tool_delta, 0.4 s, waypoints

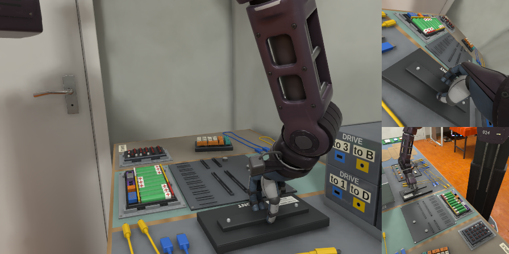R 120 263 449, 0 100 0, -25 0 97, 24, tips 12 22 104, 20 58 105, 6 59 105, -8 34 52, -17 33 47. Base. Camera 290, -1 22 98, 100 5 0

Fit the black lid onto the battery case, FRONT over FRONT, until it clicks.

R521528449500500481485t504529488i498484495m499487495r500500498l500500497 B500500500
